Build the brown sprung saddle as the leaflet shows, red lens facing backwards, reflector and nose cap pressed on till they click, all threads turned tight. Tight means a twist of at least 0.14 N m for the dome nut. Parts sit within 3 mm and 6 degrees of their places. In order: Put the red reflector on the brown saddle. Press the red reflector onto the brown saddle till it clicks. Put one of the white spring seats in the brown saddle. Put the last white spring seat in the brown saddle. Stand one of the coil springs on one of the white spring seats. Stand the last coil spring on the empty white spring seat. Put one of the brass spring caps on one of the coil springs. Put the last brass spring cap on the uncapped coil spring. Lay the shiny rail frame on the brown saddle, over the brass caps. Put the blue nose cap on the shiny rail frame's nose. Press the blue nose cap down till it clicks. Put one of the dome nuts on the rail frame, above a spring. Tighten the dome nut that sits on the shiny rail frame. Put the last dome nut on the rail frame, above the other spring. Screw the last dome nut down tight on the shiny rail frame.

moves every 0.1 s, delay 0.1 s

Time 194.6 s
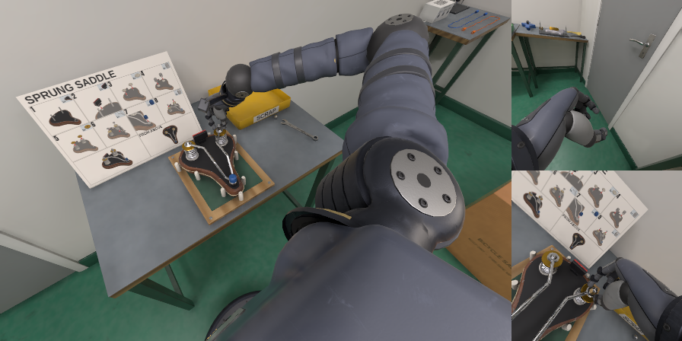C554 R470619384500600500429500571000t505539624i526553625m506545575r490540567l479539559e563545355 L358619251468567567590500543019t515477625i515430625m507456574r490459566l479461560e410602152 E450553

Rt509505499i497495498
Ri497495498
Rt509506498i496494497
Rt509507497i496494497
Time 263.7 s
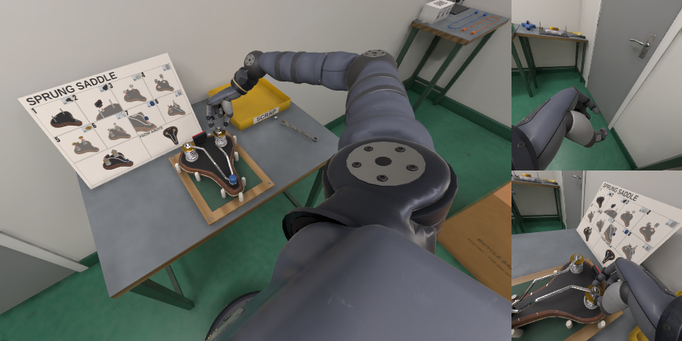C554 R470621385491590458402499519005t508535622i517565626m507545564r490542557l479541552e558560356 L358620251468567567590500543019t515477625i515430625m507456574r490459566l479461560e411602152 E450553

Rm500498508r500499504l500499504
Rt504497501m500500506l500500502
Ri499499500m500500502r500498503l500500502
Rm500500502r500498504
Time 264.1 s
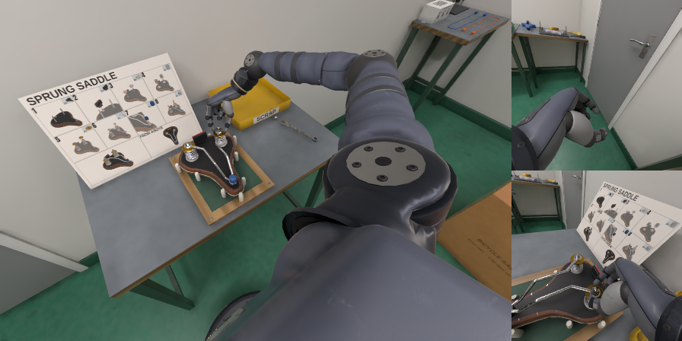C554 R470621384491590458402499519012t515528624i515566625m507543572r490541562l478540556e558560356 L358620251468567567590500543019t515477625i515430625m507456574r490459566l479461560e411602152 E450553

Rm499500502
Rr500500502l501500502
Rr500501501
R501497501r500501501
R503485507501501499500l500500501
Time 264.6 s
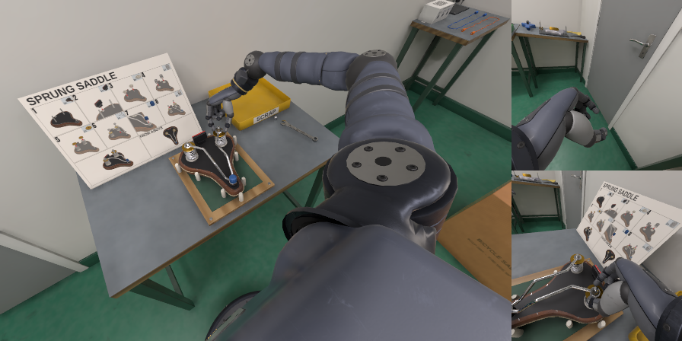C554 R470621385491590457402499519011t515528624i515566625m506543574r490540565l479539558e558560356 L358620251468567567590500543019t515477625i515430625m507456574r490459566l479461560e411602152 E450553

R506475513500503500500t500498501i500502500
R513479517499510501500
R520491518499516501500t500499500
R523500517499519501500
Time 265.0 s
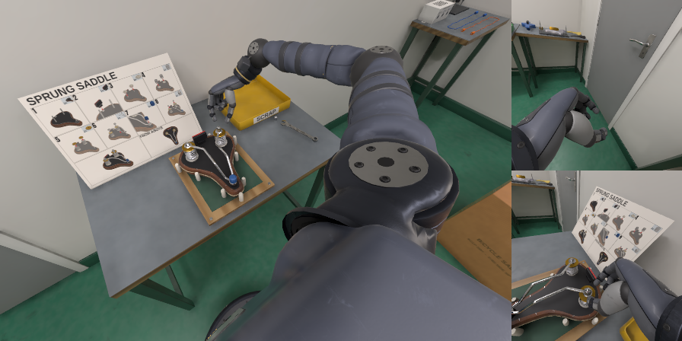C553 R474614390487590458404499529014t515526625i515567625m506543574r490540566l478539559e564557354 L358620251468567567590500543019t515477625i515430625m507456574r490459566l479461560e411602152 E450553

R523506515500519501500
R523508514500519501500
R522508514499519501500
R522508514499519500500
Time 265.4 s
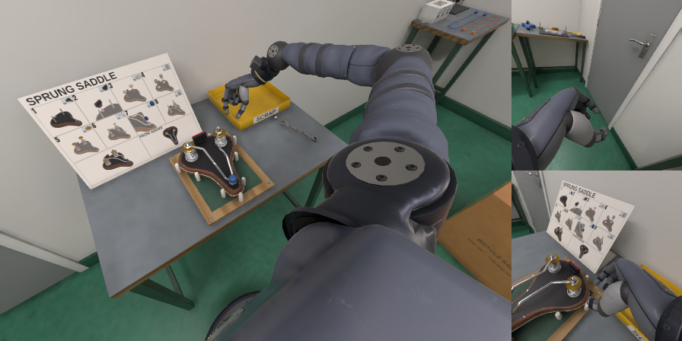C554 R483616397474589463416498555014t515526624i515567626m506543574r490540566l478539559e573554350 L358620251468567567590500543019t515477625i515430625m507456574r490459566l479461560e411602152 E450553

R522508515500519500500
R522507515500520501500
R522507514500520501500
R522508514500519501500
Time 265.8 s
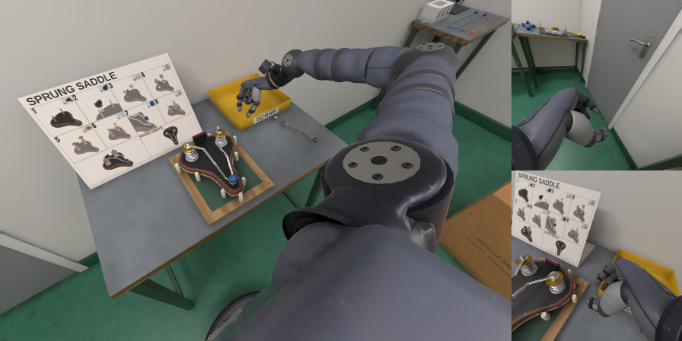C554 R492619404464589472436498577014t515526624i515567626m506543574r490540566l478539559e580552346 L358620251468567567590500543019t515477625i515430625m507456574r490459566l479461560e411602152 E450553

R522507514500519501500
R522508514499519501500
R521508514499519501500
R522508514500519500500
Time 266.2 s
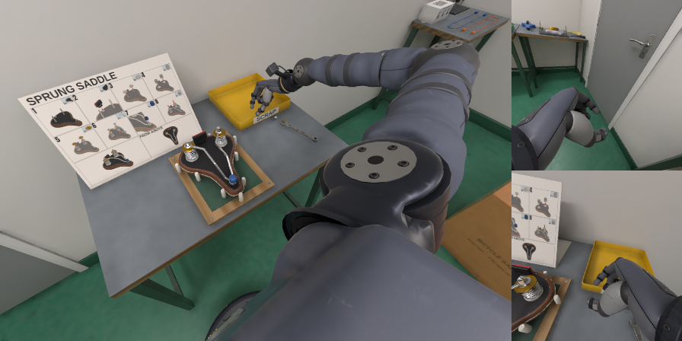C554 R501623411456588483460498592014t515526624i515567626m506543574r490540566l478539559e583550343 L358620251468567567590500543019t515477625i515430625m507456574r490459566l479461560e411602152 E450553

R521507514500519500500
R521507514500520501500
R521507514499520501500
R521508514499520501500
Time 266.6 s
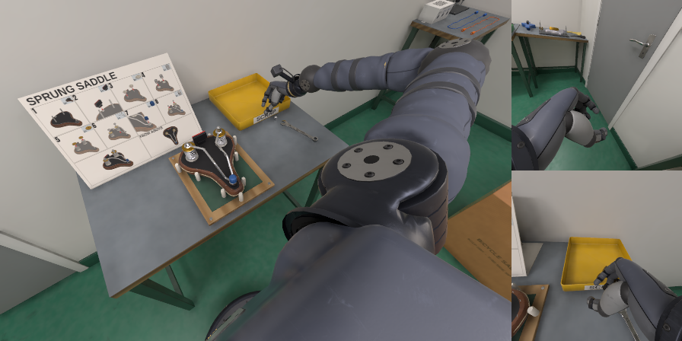C554 R511626417452588496488498599014t515526624i515567626m506543574r490540566l478539559e585549342 L358620251468567567590500543019t515477625i515430625m507456574r490459566l479461560e411602152 E450553

R521507515500520501500
R521507515500520501500
R521508515500519501500
R518513514499519501500
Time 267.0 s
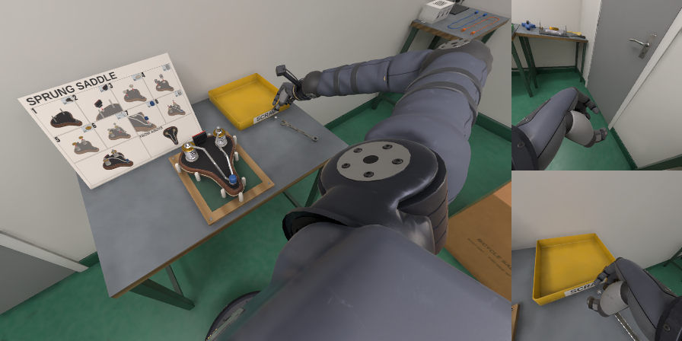C554 R520629424452587509517499598014t515526624i515567626m506543574r490540566l478539559e584549342 L358620251468567567590500543019t515477625i515430625m507456574r490459566l479461560e411602152 E450553

R515519514499517500500
R507522510500511500500
R500522506500506500500
R498513502
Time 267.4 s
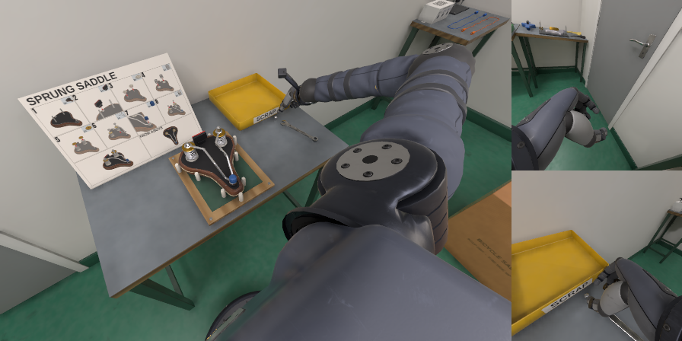C554 R525637429454587518537500593014t515526624i515567626m506543574r490540566l478539559e580554345 L358620251468567567590500543019t515477625i515430625m507456574r490459566l479461560e411602152 E450553

hold
hold
hold
R500500500
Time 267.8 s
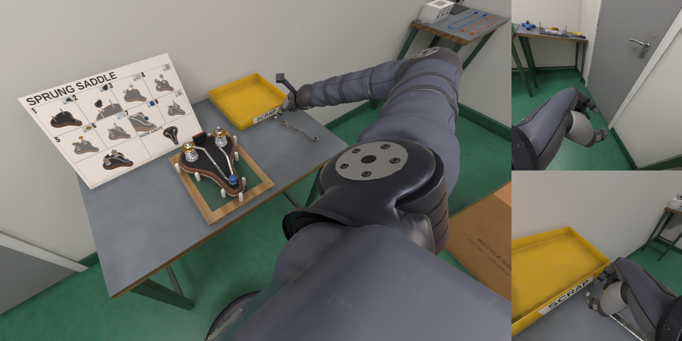C553 R524639430454587519538500593014t515526624i515567626m506543574r490540566l478539559e579554346 L358620251468567567590500543019t515477625i515430625m507456574r490459566l479461560e411602152 E450553

hold
R499502500
R496510502
R493517504
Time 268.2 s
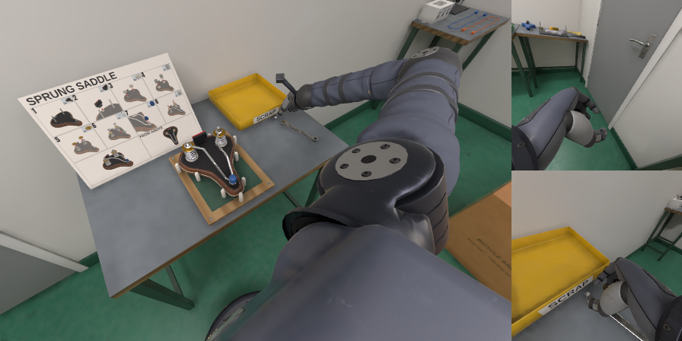C553 R524640430454587519538500593014t515526624i515567626m506543574r490540566l478539559e578555347 L358620251468567567590500543019t515477625i515430625m507456574r490459566l479461560e411602152 E450553

R493518503
R496515502e490505506
R497511501
R497508501501500501500
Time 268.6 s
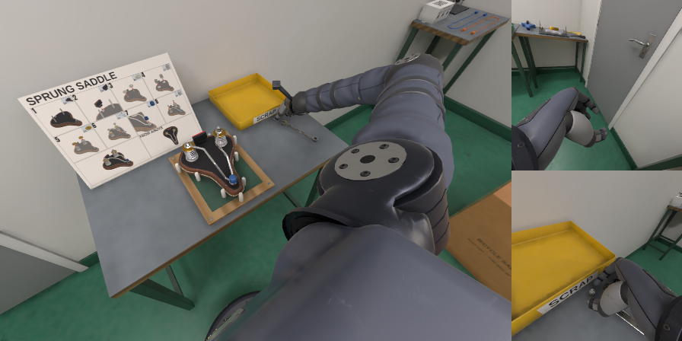C554 R522647431454587519538500593014t515526624i515567626m506543574r490540566l478539559e574558349 L358620251468567567590500543019t515477625i515430625m507456574r490459566l479461560e411602152 E450553

R500506500
R500502500500500500500
hold
Rt500505500i500495500
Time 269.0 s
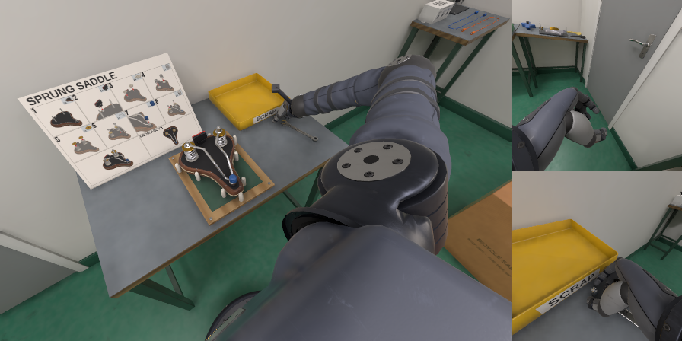C553 R521649431454586519538500593014t515526624i515567626m506543574r490540566l478539559e573559350 L358620251468567567590500543019t515477625i515430625m507456574r490459566l479461560e411602152 E450553

hold
Ri500494500
Rt499504500i500494500
Rt499504500i500494500
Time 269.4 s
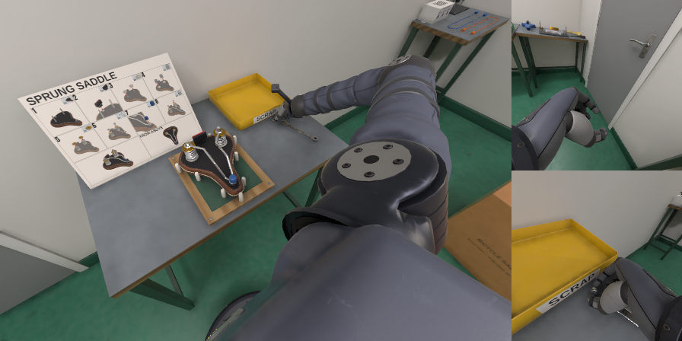C553 R521649431454586519538500593007t516531624i515562626m506543574r490540566l478539559e573559350 L358620251468567567590500543019t515477625i515430625m507456574r490459566l479461560e411602152 E450553

Rt499504500i501494500
Rt500505500i501494500
Rt500503499i501496499
Rt500507498i501492497m500500498r500500498l501500499
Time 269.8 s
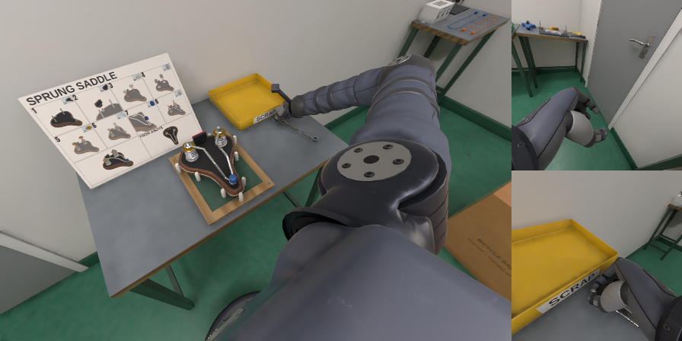C553 R521649431454586519538500593003t516533625i516558627m506543574r490540566l478539559e573559350 L358620252468567567590500543019t515477625i515430625m507456574r490459566l479461560e411602152 E450553

Rt501512496i502488495m501500497r500500497l501500497
R500499500t500509497i501492497
R500493501t500510497m500500497r500500497
R500486501t500506498i501495498m500500497r500500497l500500498
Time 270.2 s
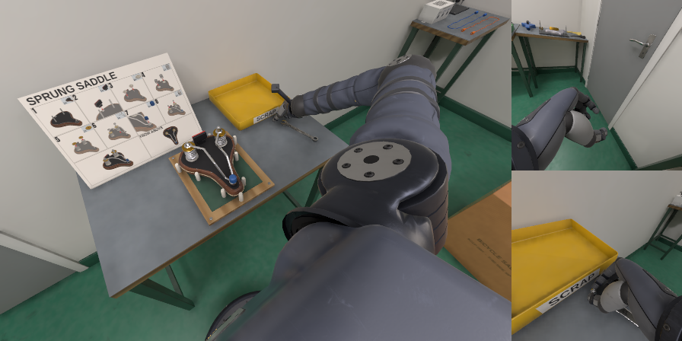C554 R521649431454587519538500593002t515533624i516557626m507543572r490540563l479539556e573558349 L358620251468567567590500543019t515477625i515430625m507456574r490459566l479461560e411602152 E450553

R500480500t501505498i501495498m500500497l500500498
R500479499t501504499m500500497r500501498l500501498
R500487499
hold
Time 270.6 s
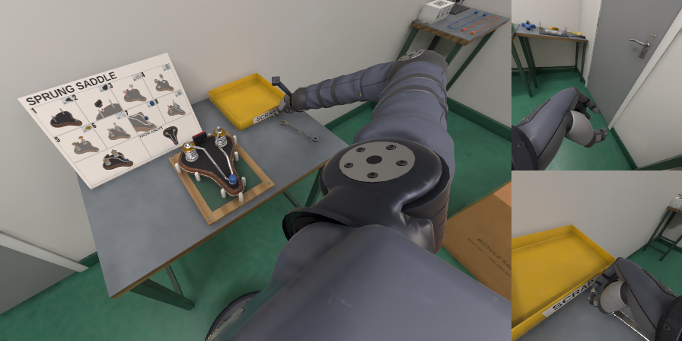C553 R521641431454587519538500593002t516533624i516557625m506544568r490540560l479540554e577555348 L358620252468567567590500543019t515477625i515430625m507456574r490459566l479461560e411602152 E450553

hold
hold
hold
R500499497
